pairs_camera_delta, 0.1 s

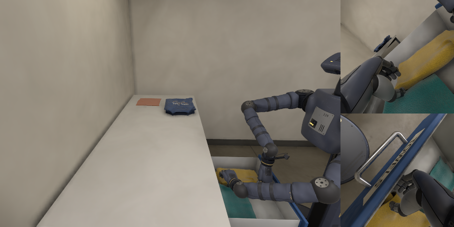R 522 396 1103, -12 60 79, -3 79 -61, 30, tips 15 24 124, 21 69 126, 4 70 125, -12 70 121, -28 72 109. L 335 395 1108, -8 61 79, -2 79 -61, 29, tips 15 -25 125, 21 -69 125, 4 -69 125, -13 -70 122, -28 -72 110. Base. Camera 1487, 0 -93 -38

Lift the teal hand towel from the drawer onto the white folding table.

R: position x=+0 y=-5 z=-4 rotation rx=-1.1 ry=-0.1 rz=+0.3 grip=-1 thumb thumb_x=+0 thumb_y=+0 thumb_z=+0 index index_x=+0 index_y=+0 index_z=+0 middle middle_x=+0 middle_y=+0 middle_z=+0 ring ring_x=+0 ring_y=+0 ring_z=+0 little little_x=+0 little_y=+0 little_z=+0 | L: position x=+0 y=-6 z=-5 rotation rx=-1.1 ry=-0.1 rz=+0.3 grip=-1 thumb thumb_x=+0 thumb_y=+0 thumb_z=+0 index index_x=+0 index_y=+0 index_z=+0 middle middle_x=+0 middle_y=+0 middle_z=+0 ring ring_x=+0 ring_y=+0 ring_z=+0 little little_x=+0 little_y=+0 little_z=+0
